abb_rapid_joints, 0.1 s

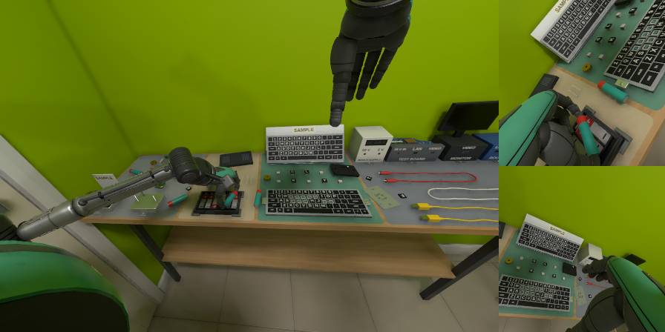R joints 127 16 -80 92 -100 97 -105, 494 51 338, 0 0 -100, 100 0 0, 96, tips 15 -12 123, 21 106 124, 4 106 125, -13 107 122, -28 104 102. L joints 9 72 -5 126 50 -64 37, 475 310 31, 0 1 -100, -100 6 0, 40, tips 15 -9 125, 15 -84 126, 6 -44 72, -10 -40 64, -21 -39 58. Torso joints 190. Base. Camera 167 42 449, 69 41 -60, 45 -89 -9
T_ROB_R: MoveAbsJ [127.3,15.5,-79.8,92.1,-100.3,97.5,-105.1], vmax, fine, tool0;
T_ROB_R: g_MoveTo 96.0;
T_ROB_R: Set_thumb [15.0,-12.1,123.0];
T_ROB_R: Set_index [21.1,105.7,124.2];
T_ROB_R: Set_middle [4.0,106.3,125.3];
T_ROB_R: Set_ring [-12.5,106.7,121.6];
T_ROB_R: Set_little [-28.1,104.4,102.2];
T_ROB_L: MoveAbsJ [8.5,72.4,-4.8,126.3,50.0,-64.1,36.6], vmax, fine, tool0;
T_ROB_L: g_MoveTo 40.3;
T_ROB_L: Set_thumb [14.9,-8.7,124.5];
T_ROB_L: Set_index [15.1,-84.3,125.5];
T_ROB_L: Set_middle [6.2,-43.8,72.3];
T_ROB_L: Set_ring [-10.1,-40.1,63.9];
T_ROB_L: Set_little [-21.2,-39.1,57.6];
Set_torso [189.7];
Set_base [0.0,0.0,0.0];

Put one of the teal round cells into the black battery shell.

T_ROB_R: MoveAbsJ [127.3,15.6,-79.8,92.1,-100.3,97.5,-105.0], vmax, fine, tool0;
T_ROB_R: Set_thumb [14.9,-12.0,123.1];
T_ROB_R: Set_index [21.1,105.6,124.3];
T_ROB_L: MoveAbsJ [9.7,72.6,-4.5,127.0,50.4,-66.0,38.0], vmax, fine, tool0;
T_ROB_L: g_MoveTo 24.7;
T_ROB_L: Set_thumb [16.0,-23.6,123.5];
T_ROB_L: Set_index [16.0,-71.2,124.5];
T_ROB_L: Set_middle [6.2,-43.8,69.4];
T_ROB_L: Set_ring [-10.1,-40.1,61.0];
T_ROB_L: Set_little [-20.5,-39.3,56.3];
Set_base [-0.2,0.0,0.0];
